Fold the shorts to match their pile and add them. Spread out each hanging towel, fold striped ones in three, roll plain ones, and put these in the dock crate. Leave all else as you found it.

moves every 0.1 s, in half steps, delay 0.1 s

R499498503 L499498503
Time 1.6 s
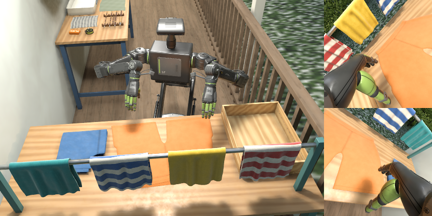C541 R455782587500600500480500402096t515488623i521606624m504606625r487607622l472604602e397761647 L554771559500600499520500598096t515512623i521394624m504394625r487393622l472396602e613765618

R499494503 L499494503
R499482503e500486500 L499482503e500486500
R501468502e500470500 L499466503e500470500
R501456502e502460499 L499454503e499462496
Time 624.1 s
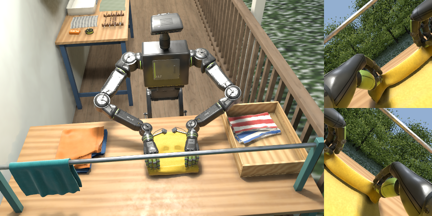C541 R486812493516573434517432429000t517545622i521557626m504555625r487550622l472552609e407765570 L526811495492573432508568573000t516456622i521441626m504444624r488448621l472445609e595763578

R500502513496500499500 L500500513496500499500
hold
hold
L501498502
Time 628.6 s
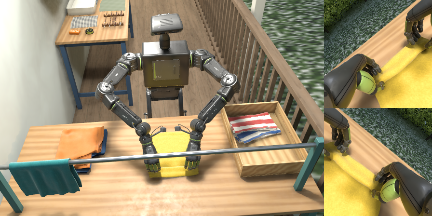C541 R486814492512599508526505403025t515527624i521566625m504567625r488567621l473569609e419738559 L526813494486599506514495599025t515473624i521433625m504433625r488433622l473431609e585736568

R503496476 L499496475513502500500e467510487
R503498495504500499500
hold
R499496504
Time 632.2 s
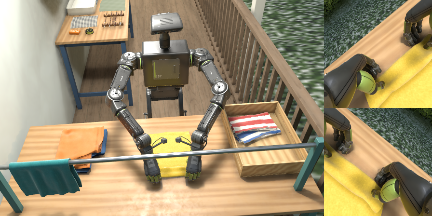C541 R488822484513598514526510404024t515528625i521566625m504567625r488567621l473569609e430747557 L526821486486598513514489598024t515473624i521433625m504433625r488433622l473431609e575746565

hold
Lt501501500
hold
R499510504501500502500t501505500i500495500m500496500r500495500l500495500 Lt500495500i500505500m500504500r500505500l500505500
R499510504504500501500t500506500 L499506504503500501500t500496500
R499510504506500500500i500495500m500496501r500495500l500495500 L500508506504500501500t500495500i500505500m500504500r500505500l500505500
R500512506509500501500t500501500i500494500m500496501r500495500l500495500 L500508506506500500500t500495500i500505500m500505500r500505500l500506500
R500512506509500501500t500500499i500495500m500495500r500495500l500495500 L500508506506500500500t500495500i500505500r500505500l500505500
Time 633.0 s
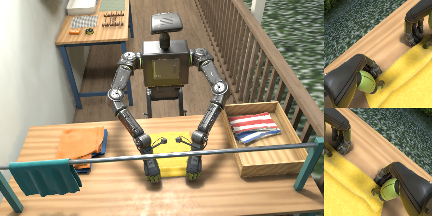C541 R487822484512598518526514404017t515530625i521561626m504563625r488561622l473563609e431748557 L526821486486598515514487598017t515470624i521438625m504438625r488438622l473437609e574746565

R500510508508500500500i500494500m500495500r500495500l500495500 L500508506506500500500t500495500i500505500m500505500r500505500l500506500
R499510511508500500500i500494500m500495500r500495500l500494500 L500508508508502500500t500499500i500506500m500505500r500505500l500506500
R499510511509500501500i500493499m500496500r500495500l500494500 L499508509509502501500i500506500m500505500r500505500l500506500
R499510511509498501500i500492499m500496501r500495500l500494500 L501508510509500501500i500507500m500506500r500505500l500506500
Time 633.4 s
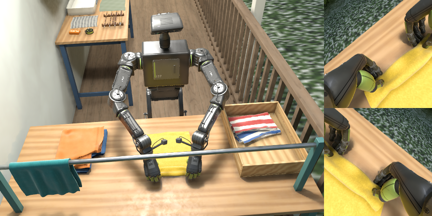C541 R487822485512597523526520405010t515530624i521556626m504556625r488555622l472556610e433749557 L526821487486597520515482597009t515467625i521444626m504443626r487444622l472444610e573747564

R499508509i500492498m500496500r500495500l500494500 Li500508499m500506500r500505500l500506500
Rm500496500r500495500 Li500507498m500506500r500505500
Rm500495500r500495500 L500506506m500506499r500505500
Ri500498499 Lt499493498i499503499m501502499
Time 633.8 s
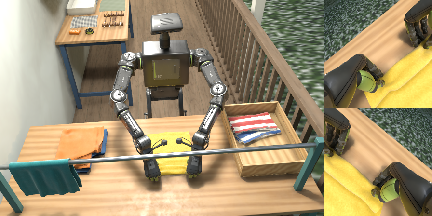C541 R488823485511596526527522406009t515527625i521551626m504551625r487549622l472550610e434749557 L526821487485596523515479597005t516470625i521452625m504449626r487451622l472451610e572748564

Rt500504500m500498500 Lt500483496i499506498m501503498
Rt500512498i499496499m500499499 Lt501475492i499509496m501505497
Rt501520495i499491497m500497498 Lt501473491i499512495m500506497
Rt502526492i498487495m500494497
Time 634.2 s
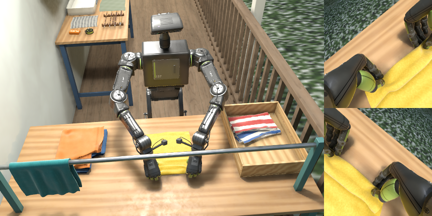C541 R488822485511596526527523406006t515529625i521549625m504550625r487547622l472549610e434749557 L526821488485596523515479597000t517466625i522452625m504450625r487453622l472451610e572748564

Lm500507497
Rt502524492i499488495m501493497 Li496506497
Rt502525492m501493497
R495506504498500501500t502525491 L503506503497500499500t502479492
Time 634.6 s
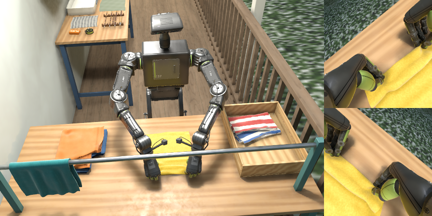C541 R488822486511596526527523406002t516531625i521548625m504550626r488547622l472549610e434749557 L526821488485596523515479597000t515462624i523456623m503449625r487453622l472451610e572748564

R495504506494502502500m500492497 L503502503495500497500i497508496
R495500506490502501500t501526491 L504500505491500497500
R494496506485502498500m501492496 L506496505487500498500
R492492509481502500500 L506492506482498497500i501511495m502508496
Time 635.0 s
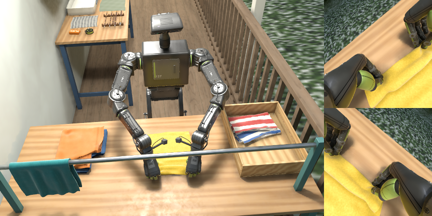C541 R487822486511597521526518405001t517532625i524547625m503548626r488547622l472549610e429747557 L526821488486597518515484598000t514462624i518454624m502449626r487453622l472451610e575746565

R493490511479502500500 L507490508480498498500
R495488510479502498500 L505488509479498498500
R497488509479502498500 L503488510479498498500
R497488509480502498500e482486503 L499488511479498498500m501509496
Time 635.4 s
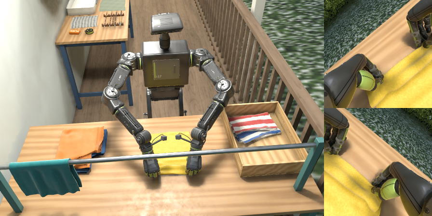C541 R486820486512599504524500403001t517533625i524548625m504548626r488547622l472549610e423742558 L527819488487599501513500599000t515461624i522455624m504448626r487453622l472451610e581740566

R497490511480502498500e481490506 L499488511481498500500
R500488513479502498500 L499488511481498500500
R500488513480502498500 L502488512481498500500e520506511
R500490513480500498500e488510502 L500490513479498498500e520512511
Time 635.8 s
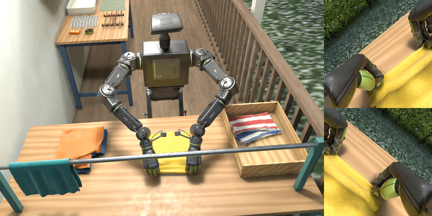C541 R486818488514598489523486404000t517533625i524548625m504548626r488547622l472549610e418742560 L527817490488598487512515598000t515461624i522455624m503448627r487453622l472451610e586740568

R497490511479500498500e478526509 L500490513479498498500
R500490513481502500500 L500492513481500500500
R497494511485502500500 L499492511485500498500
R500494506489500499500 L500494508489498499500
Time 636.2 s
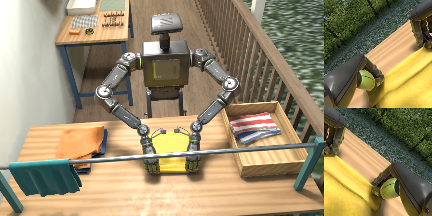C541 R486816489514596476522473406000t517533625i524549625m504548626r488547622l472549610e413747562 L527815491488596474511528595000t515461624i522455624m503448627r487453622l472451610e590744571

R499496504 Li498510495
L501498502
Lt503480492
hold
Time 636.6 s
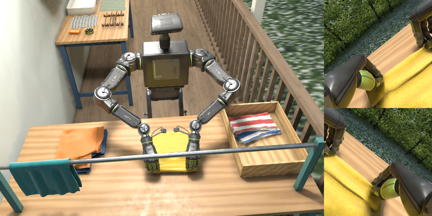C541 R486816490515595473522470407000t517533625i524549625m504548626r488547622l472549610e412748563 L526814492489595471511531595000t514461624i517453624m503448627r487453622l472451610e591745571

hold
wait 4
R499494503496500499500 L501494504496500499500
R499488504492500500500 L502488506492500500500
R499482509487502500500 L501484510489500499500
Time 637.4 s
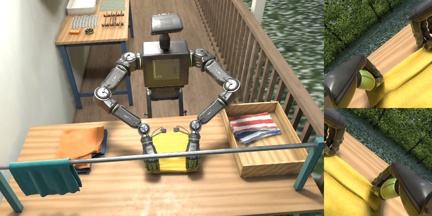C541 R486815490515595471522469408000t517533625i524549625m504548626r488547622l472549610e411748563 L526814492489594469511532594000t514461624i518453624m503448627r487453622l472451610e592746572

R500478513483502499500 L502482512485498498500
R498482515479500498500 L500482515481498500500
R499484517479500498500 L501484516481498500500
R498486520480502498500 L500484519481498500500
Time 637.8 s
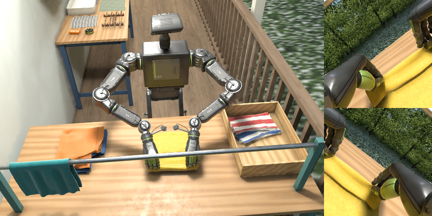C541 R486811492516590459521456412000t518534625i524549625m504548626r488547622l472549610e408753566 L526810494489590458510543590000t514461624i518453624m503448627r487453622l472451610e595749574

R498486521483502499500e488516510 L499488523480500498500
R497492524483502499500e490516509 L499492525482500497500
R498496526483502499500e492518509 L499496525483498499500
R498500528485500498500 L499498525485498500500
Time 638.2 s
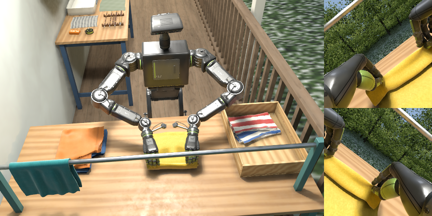C541 R486809496516583447519445419000t518534625i524549625m504548626r488547622l472549610e405756568 L526808498491584446510555583000t514461624i518453624m503448627r487453622l472451610e598754576

R499498523485500498500 L499498525487498500500e502516506
R498498520489500499500 L498498520489500499500e501510504
R498498515494500500500 L498500515492500500500e501510504
R499500509496500499500
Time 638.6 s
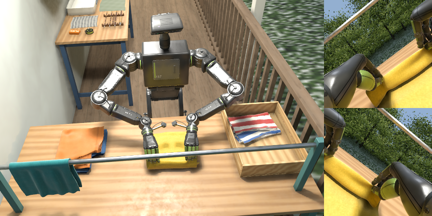C541 R486809500517578440518438424000t518534625i524549625m504548626r488547622l472549610e404760570 L526808502491578438509562578000t514461624i518453624m503448627r487453622l472451610e599757578

L501498504
hold
hold
R500498506 L500498506497500499500
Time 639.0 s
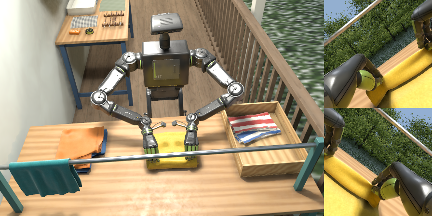C541 R486809500517577439517436425000t518534625i524549625m504548626r488547622l472549610e404760570 L526808503491578438509563577000t514461624i518453624m503448627r487453622l472451610e599757578

R500498513498500501500 L499498511
R499498517496502501500 L499500517497500499500
R498500520494502502500 L498500521496500499500
R500500521494500502500 L498502521494498500500
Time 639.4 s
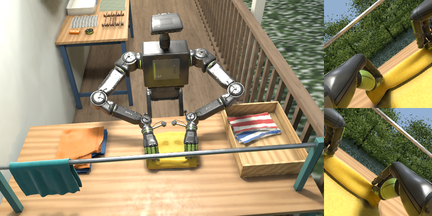C541 R486809503516576437517435426000t518534625i524549625m504548626r488547622l472549610e403761571 L526808506491576436509565576000t514461624i518453624m503448627r487453622l472451610e599758579

R498502521496500499500 L498502521494498500500
R498504521496500499500 L498504521496500499500
R498504521496500499500 L500504521496500499500e501506502
R498504521496500499500 L500506519496500499500e498506501
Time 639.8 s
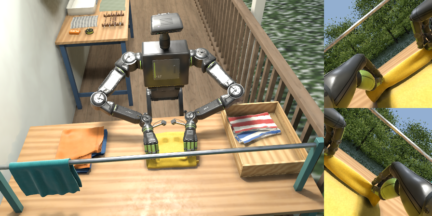C541 R486810508516574434517432428000t518534625i524549625m504548626r488547622l472549610e403764572 L525809510492574433509568573000t514461624i518453624m503448627r487453622l472451610e600761580

R498508520496500501500 L498506520496500499500
R499510517496500501500 L500508519
R499510517e503506501 L500510519497500499500
R499512517e503504501 L499512517
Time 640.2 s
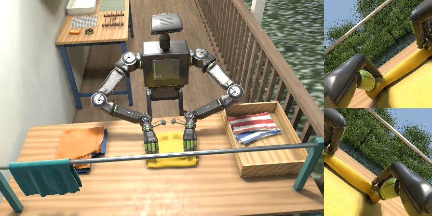C541 R485812511516572433517431430000t518534625i524549625m504548626r488547622l472549610e402766573 L525811513492572431509569571000t514461624i518453624m503448627r487453622l472451610e599763581

R498510515 L498512515
R498510513 L500510513
R499506509 L500506508
R499502504
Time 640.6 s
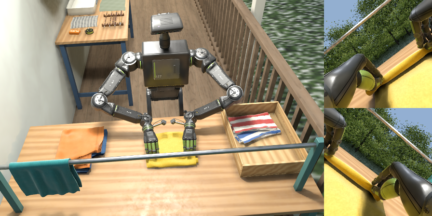C541 R485815514516572432517431430000t518534625i524549625m504548626r488547622l472549610e402767574 L525814516492572431509570571000t514461624i518453624m503448627r487453622l472451610e599765581

hold
L501498502
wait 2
R501502502 L501500502
R501504502 L501504502
R499508503497500499500 L501510502499500503500
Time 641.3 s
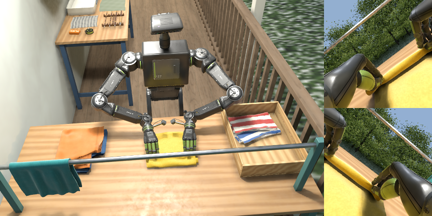C541 R485815514516572433517431430000t518534625i524549625m504548626r488547622l472549610e403768574 L525814516492572431509570571000t514461624i518453624m503448627r487453622l472451610e599765581

R499512503 L501512502
R500512500 L499512498
R501510496 L501512496
R501508496 L501510496
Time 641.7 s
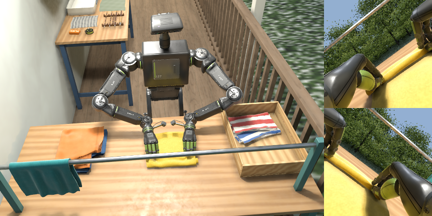C541 R485818513516571432517430431000t518534625i524549625m504548626r488547622l472549610e403770574 L525817515491571430508570571000t514461624i518453624m503448627r487453622l472451610e598767582

R499504496 L501506497
R499502498
L500500500
hold
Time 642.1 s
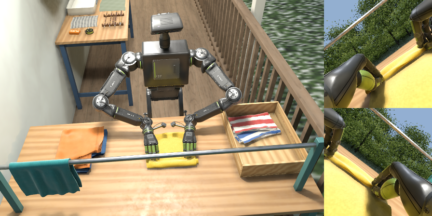C541 R485819513516571432517430431000t518534625i524549625m504548626r488547622l472549610e404770574 L525819515491571430508570571000t514461624i518453624m503448627r487453622l472451610e598768582

hold
R499498498 L502498499
R499496496 L501496497
R500496494 L502494493
R500496492 L503494491e498490492
